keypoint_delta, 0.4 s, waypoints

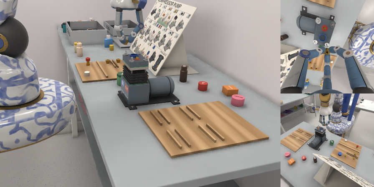R -39 210 904, 0 100 -1, -100 0 -5, 12, tips 0 -14 146, 12 6 146, -13 7 146. Base. Camera 406, 1 40 92, 100 -3 0

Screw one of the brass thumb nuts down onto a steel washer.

R501508500488500499512500500t500510495i489492493m511492494 B500500500
